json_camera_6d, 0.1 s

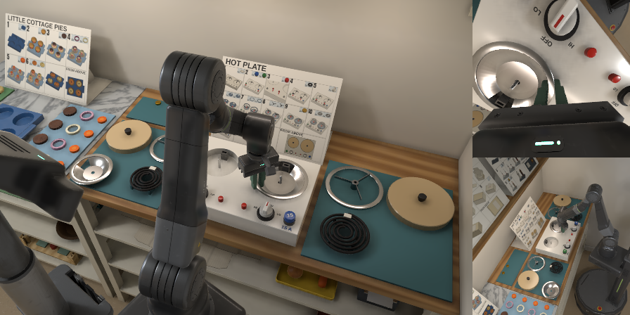R 65 80 1241, 1 70 71, -91 29 -28, 13. Base. Camera 1019, -1 -71 -71
{"arm": {"position": [0.065, 0.080, 1.241], "rotation": [0.404, 0.646, -0.647, -0.915, 0.294, -0.278], "gripper": 0.013}, "base": [0.000, 0.000, 0.000]}

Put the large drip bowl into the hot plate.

{"arm": {"position": [0.066, 0.082, 1.243], "rotation": [0.404, 0.647, -0.647, -0.915, 0.296, -0.276], "gripper": 0.000}, "base": [0.000, 0.000, 0.000]}
